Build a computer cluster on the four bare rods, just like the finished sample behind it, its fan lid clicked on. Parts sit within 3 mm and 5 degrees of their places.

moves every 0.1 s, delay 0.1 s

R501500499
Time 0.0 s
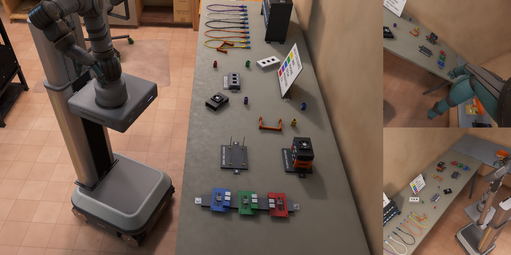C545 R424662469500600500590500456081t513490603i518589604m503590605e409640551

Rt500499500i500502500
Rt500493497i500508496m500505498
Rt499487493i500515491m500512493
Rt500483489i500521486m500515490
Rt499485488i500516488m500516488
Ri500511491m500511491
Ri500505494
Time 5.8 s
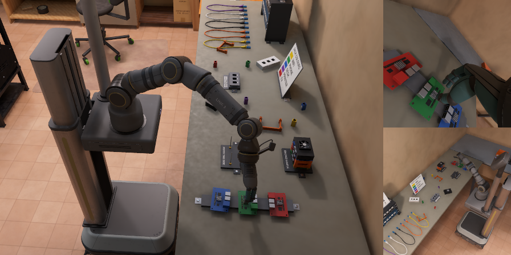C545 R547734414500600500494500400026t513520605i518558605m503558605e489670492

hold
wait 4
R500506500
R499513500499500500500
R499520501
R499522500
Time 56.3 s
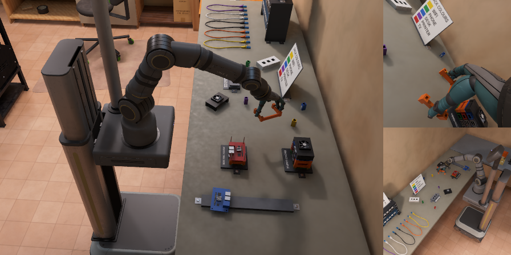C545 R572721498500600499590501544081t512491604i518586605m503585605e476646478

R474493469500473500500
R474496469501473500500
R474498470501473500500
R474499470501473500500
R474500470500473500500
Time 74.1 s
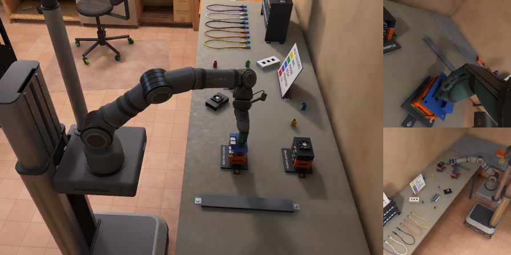C545 R545725466496600501494500400012t513526605i518550605m503551605e475664462

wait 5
R500500499500501500500
R499500498500503500500
R498501498500504500500
R498503498
R499506499
R500507499
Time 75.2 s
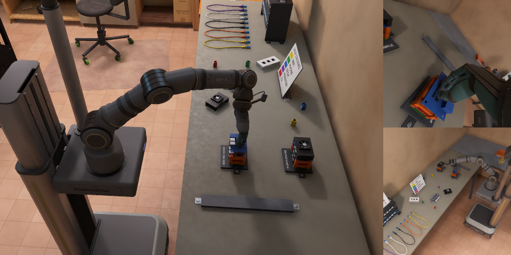C545 R545726465496600501491500400012t513526605i518550605m503551605e475664462

R500508499
R500508499
R500508499t502510498i499494499
R500508499
R500508500
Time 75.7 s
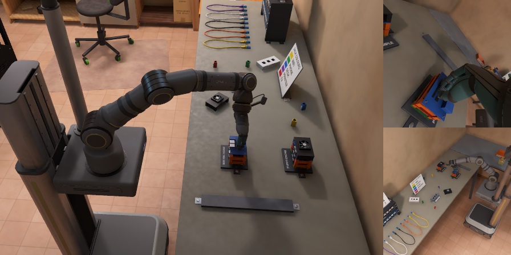C545 R545729465496600501490500400012t513526605i517550606m503551605e476665462

R500507500
hold
hold
hold
R500500499t501508498i500494498
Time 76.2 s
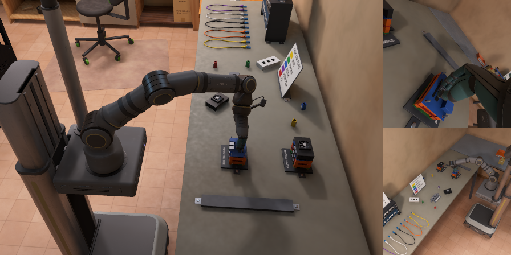C545 R545731465496600501490500400012t513526605i517550606m503551605e476665462

R500498499t500503499i500498499m500499499
R500489499500498500500t500499500i500501500m500501500
R500480500500496500500t500499500
R499477504500489500500t500499500i500502500m500502500
R498480508500483500500t500498500i500502500m500503500
R497487512500477500500t500495499i500507499m500506500
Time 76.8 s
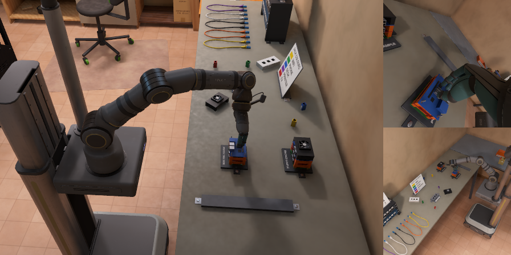C545 R545726466496600500496500400015t513525605i517552606m503553605e475663462

R496491514500474500500t500491499i500511499m500511500
R496493516501472499500t500487499i500514499m500515500
R496495517501472499500t500487500i500513500m500514500
R495496518501472499500t500492500m500507500
R496497519500472499500t500496500
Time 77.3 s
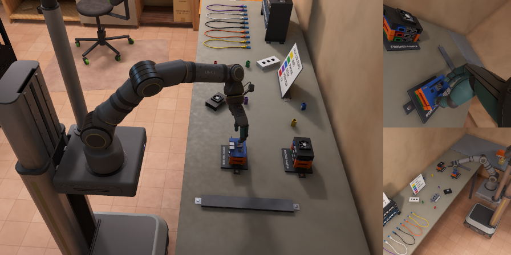C545 R543723472497600500533501406047t513510605i517569606m503570605e466655461

R495497519500472500500e484487495
R496497520500472500500
R496497519500473500500
R495498520500473499500
R495498521501472499500
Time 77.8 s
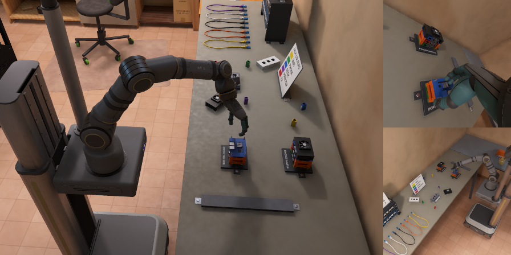C545 R542722479497600498561500421049t513509605i517570606m503570605e461651460

R495498522501472499500
R495499522501472500500
R495499522500472500500
R495499523500472500500
R495499523501472500500
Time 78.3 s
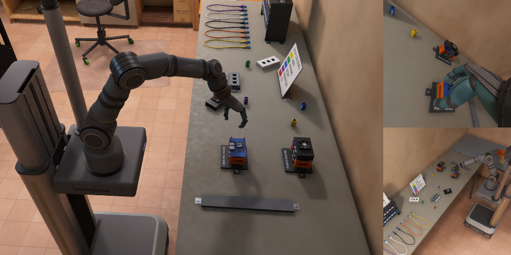C545 R540722488499600498585500448049t513509605i517570606m503570605e456648459

R495499524501472500500
R495500525501473500500
R495499526501473499500
R494500527501472500500
R494499528501472500500
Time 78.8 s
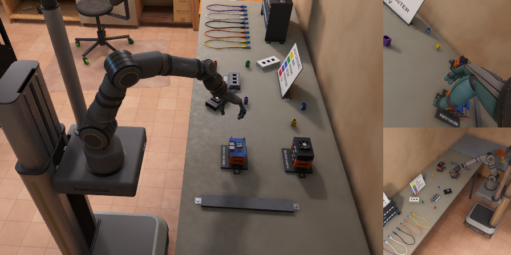C545 R538722497500600498598500481049t513509605i517570606m503570605e452646458

R494499528501472500500
R494499530501472500500e505502492
R494500531501472500500e508504491
R493500534501472500500e511506491
R493500536501472500500e514508492
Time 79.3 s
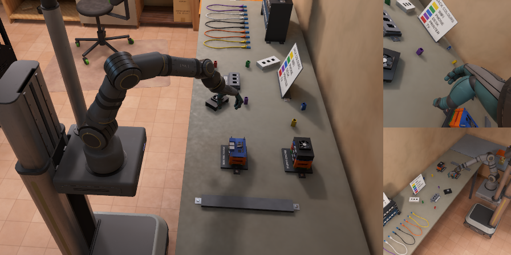C545 R536722510500600499598500521049t513509605i517570606m503570605e453646456

R492499538501473500500e517510493
R492499541501473500500e521512494
R490501545501472500500e525515496
R489503550501472500500e529519500
R488507556501473500500
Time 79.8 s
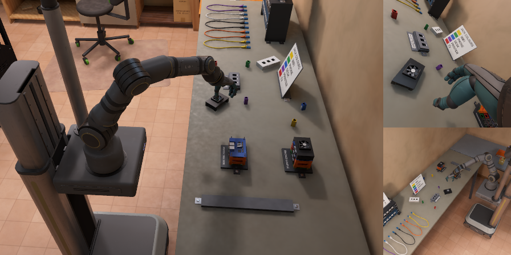C545 R532722526500600500584500554049t513509605i517570606m503570605e461651454

R488512557501476500500
R490521548501481500500
R492526534500487500500
R495523519
hold
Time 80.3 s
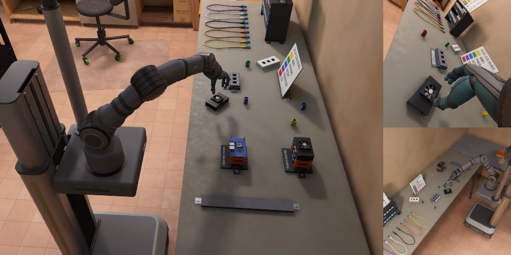C545 R529729542500600500568500573049t513509605i517570606m503570605e471659459

hold
R500501500501499500500
hold
hold
hold
